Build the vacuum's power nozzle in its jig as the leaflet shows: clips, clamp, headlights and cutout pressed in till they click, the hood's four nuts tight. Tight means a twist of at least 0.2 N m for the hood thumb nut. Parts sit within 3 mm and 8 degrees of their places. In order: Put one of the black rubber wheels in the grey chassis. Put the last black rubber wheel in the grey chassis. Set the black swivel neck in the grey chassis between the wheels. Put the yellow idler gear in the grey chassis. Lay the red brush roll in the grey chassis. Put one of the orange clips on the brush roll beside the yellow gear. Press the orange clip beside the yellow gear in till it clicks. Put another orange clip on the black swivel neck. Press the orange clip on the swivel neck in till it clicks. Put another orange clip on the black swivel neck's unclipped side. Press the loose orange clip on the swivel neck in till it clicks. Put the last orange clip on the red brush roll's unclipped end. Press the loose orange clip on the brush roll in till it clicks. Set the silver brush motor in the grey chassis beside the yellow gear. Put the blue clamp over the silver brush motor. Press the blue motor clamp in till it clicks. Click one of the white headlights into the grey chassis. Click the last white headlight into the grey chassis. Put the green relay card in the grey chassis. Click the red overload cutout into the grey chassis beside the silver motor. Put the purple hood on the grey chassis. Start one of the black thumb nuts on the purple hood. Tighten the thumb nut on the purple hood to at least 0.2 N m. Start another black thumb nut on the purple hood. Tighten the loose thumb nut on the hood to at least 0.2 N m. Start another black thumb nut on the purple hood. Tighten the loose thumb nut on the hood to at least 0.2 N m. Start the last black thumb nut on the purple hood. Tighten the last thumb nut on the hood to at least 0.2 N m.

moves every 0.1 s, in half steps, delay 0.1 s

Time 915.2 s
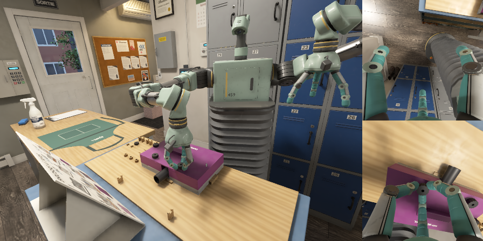C521 R494592376499600499441500581020t500483646i515509646m484509646e455538434 L614543391500600500400500504142t500582647i571459647m429459647e683492399

R502498504498636501500
R502498504498636501500i484491491
R501498502497636499500e506512495
R501498502497636499500
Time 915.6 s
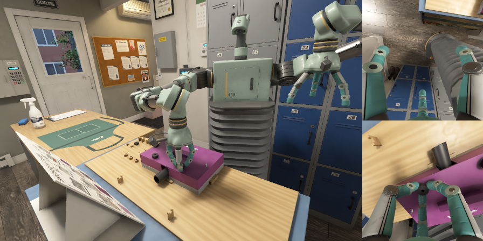C521 R494592376498600499516501599019t500483646i515509646m484509646e456543433 L614543390500600500400500504142t500582647i571459647m429459647e683492399

R501498502497636499500e503500496
R501498502497636499500e505504496
R501498502497636499500e503500496
R501498502497636499500e505504496
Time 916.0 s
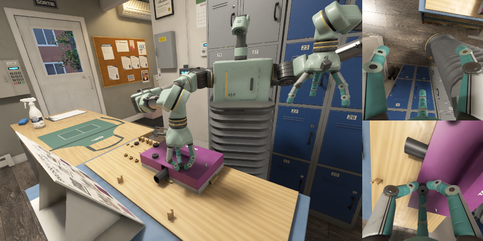C521 R494592376498600499582502558019t500483646i516508646m484509646e456544433 L614543391500600500400500504142t500582647i571459647m429459647e683493399

R501498502497638499500e503498496
R503498501497638499500
R501498502497638499500e505504496
R501498502497636499500e503500496
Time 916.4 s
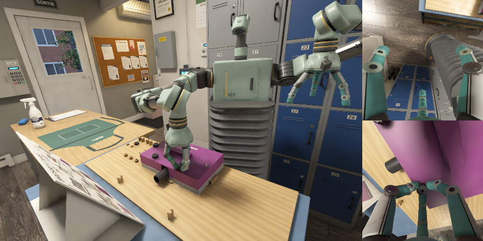C521 R494592376498600499598502482019t500483646i516508646m484509646e456544433 L614543391500600500400500504142t500582647i571459647m429459647e683492399

R501498502497636499500
R501498502497630499500t500510496i488494494m511492495
R501498502497596499500t500503498i496498498m504497498
Rt500499500i501500500m499500500
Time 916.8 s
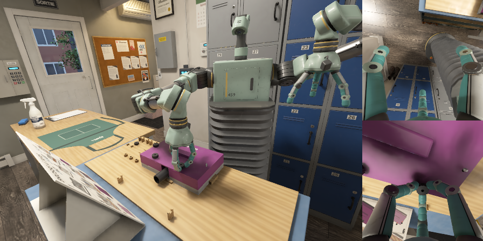C521 R494592376498600499557501418020t500483646i516508646m484509646e456545433 L614543391500600500400500504142t500582647i571459647m429459647e683493399

R501496502499498498500t500498500i502501500m498501500
R501496502502456499500t500497500i502502500m497502500
R501496502502414499500t500496500i503503500m496502500
R501496502501386502500t500494500i505503500m495503500
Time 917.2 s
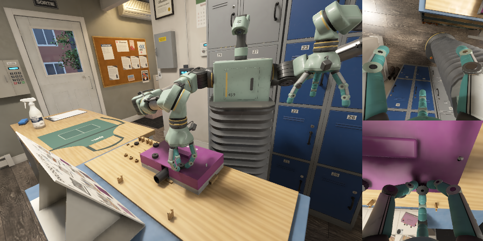C521 R495592376499600499545500411025t500480647i518509646m482510646e456546433 L614543390500600500400500504142t500582647i571459647m429459647e683493399

R501496502501368502500i504503500m497502500
R499496503501362502500
R499496503503360501500
R499498503503360501500
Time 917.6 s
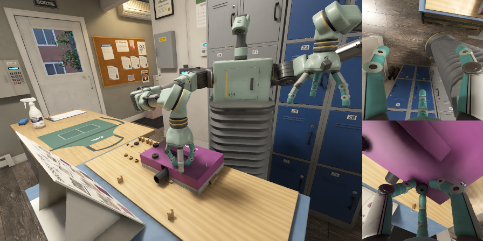C521 R495591376498600499592501461035t500474647i522512646m478512646e455541433 L614543391500600500400500504142t500582647i571459647m429459647e683492399

R501498502503360501500
R501498502503360501500
R501496502503360501500
R499496503503360501500
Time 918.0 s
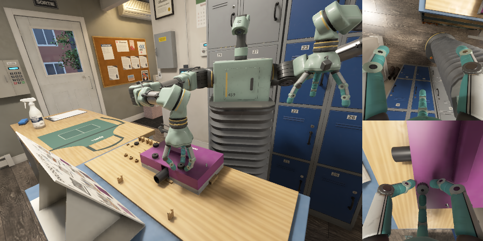C521 R495591376498600499592502540035t500474647i522513646m478512646e455535433 L614543390500600500400500504142t500582647i571459647m429459647e683492399

R499496503501360502500
R499498503500360500500
R501498502502360499500
R501498502503360501500
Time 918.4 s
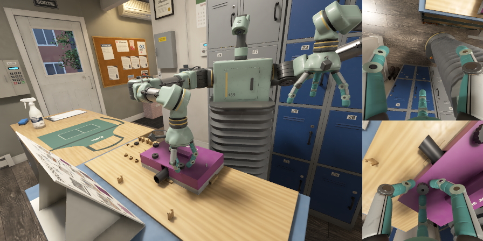C521 R494591376498600499533501594035t500474647i522513646m478512646e454530434 L614543390500600500400500504142t500582647i571459647m429459647e683492399

R501496502503360501500
R501496502501360502500
R501496502501360502500
R500498504503360501500
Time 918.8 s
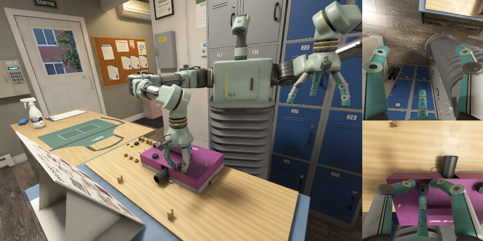C521 R495591376499600499454500589035t500474647i522513646m478512646e455525433 L614543390500600500400500504142t500582647i571459647m429459647e683492399

R500498504503360501500
R499498503503360501500
R501496502503362501500
R501496502503362501500
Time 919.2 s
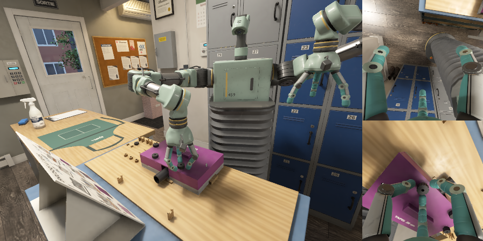C521 R495591376498600499404499528035t500474647i522513646m478512646e455521433 L614543391500600500400500504142t500582647i571459647m429459647e683492399

R501496502503360501500
R499498503502360499500
R501498502502360499500
R499498503503360501500
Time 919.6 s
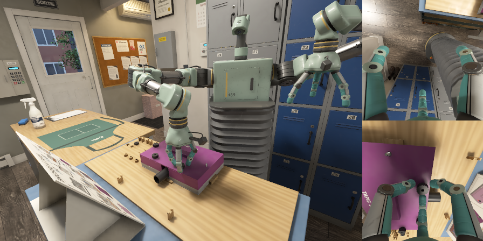C521 R495591376498600499414498449035t500474647i522513646m478512646e456517433 L614543390500600500400500504142t500582647i571459647m429459647e683492399

R501498502501360502500
R501496502501366502500
R502498504500404500500
hold
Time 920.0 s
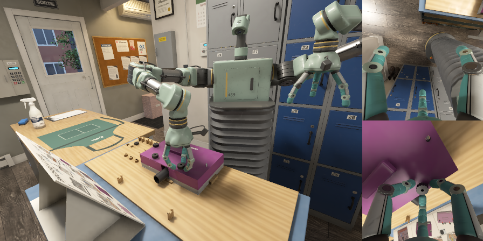C521 R495591376498600499477499403035t500474647i522513646m478512646e457514433 L614543390500600500400500504142t500582647i571459647m429459647e683492399

hold
R499498503
hold
Rt500504500i497498500m503498500
R499498503502500499500t500505500i496498500m504498500
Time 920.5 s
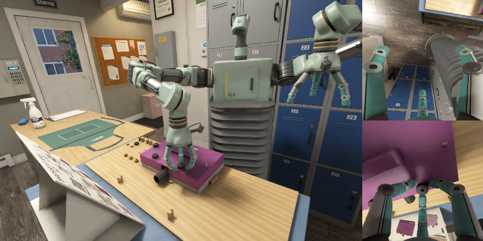C521 R495591376499600499499499400035t500474647i522513646m478512646e457513433 L614543390500600500400500504142t500582647i571459647m429459647e683492399

R498496501504504498500t500505500i496498500
R498496501501522497500t500505500i496498500m504498500
R498496501501550497500t500505500i496498500m504498500
R499498503500584500500t500501500i496498500
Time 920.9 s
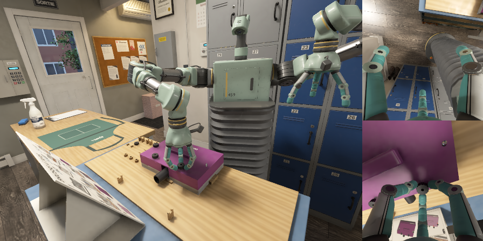C521 R494591376500600500496500400026t500479647i518511646m482510646e457514433 L614543391500600500400500504142t500582647i571459647m429459647e683492399

R501498502500612500500i496497500m504498500
R501498502498628501500t500502499i498499499m500499500
R501498502500636500500t500508497i493497496m506496497
R501498502500638500500t500513495i487495493m512492493
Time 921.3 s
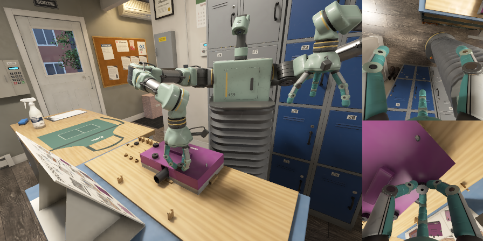C521 R494591376500600500443500418023t500480647i517508647m484510647e456516433 L614543391500600500400500504142t500582647i571459647m429459647e683492399

R501498502500638500500t500515493i483492491m516490490
R501498502498638501500
R499498503498636501500i485492492
R499496503500638500500m515490491
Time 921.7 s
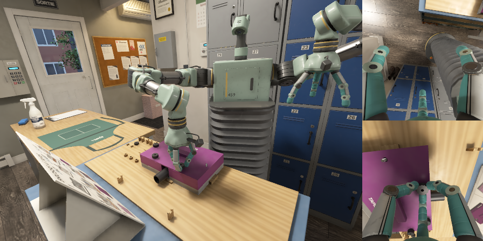C521 R494591376500600500401500483020t500482646i515509646m485509646e456519433 L614543391500600500400500504142t500582647i571459647m429459647e683493399

R499498503500638500500
R499498503500638500500
R501498502498638501500e499530498
R501498502498636501500
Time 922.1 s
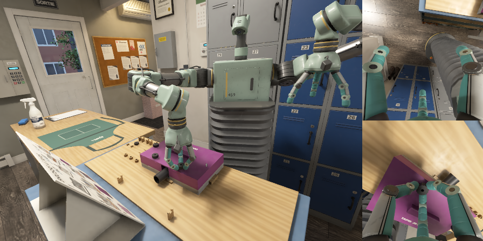C521 R494591376500600500419500559020t500482646i515509646m485509646e455522433 L614543390500600500400500504142t500582647i571459647m429459647e683492399

R501498502500638500500
R501496502500636500500
R501498502500638500500
R501498502500636500500
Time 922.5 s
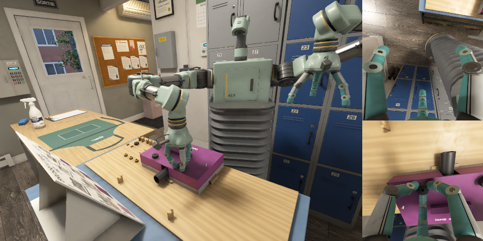C521 R494592376500600500486500599019t500482646i515509646m485509646e454527434 L614543391500600500400500504142t500582647i571459647m429459647e683493399

R501498502500638500500
R501498502500638500500
R501498502500638500500
R501498502500638500500
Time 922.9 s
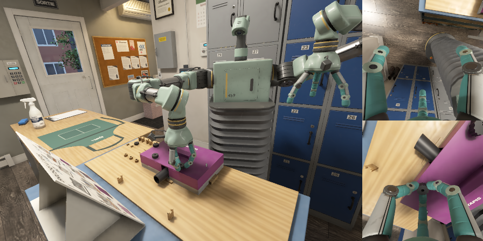C521 R494592376500600500561500579019t500483646i515509646m485509646e454531434 L614543391500600500400500504142t500582647i571459647m429459647e683493399

R501498502500636500500m515489491
R501496502500636500500
R501498502500636500500
R500498500500638500500
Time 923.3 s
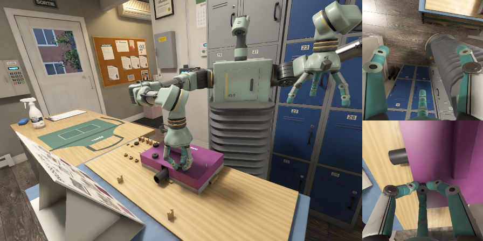C521 R494592376500600500599500512019t500482646i515509646m485509646e454535434 L614543391500600500400500504142t500582647i571459647m429459647e683493399

R500498500500638500500e509536496
R501498502500638500500
R501498502500630500500t500510496i488494494m511491493
R499498503500596500500t500503499i496498498m504497498
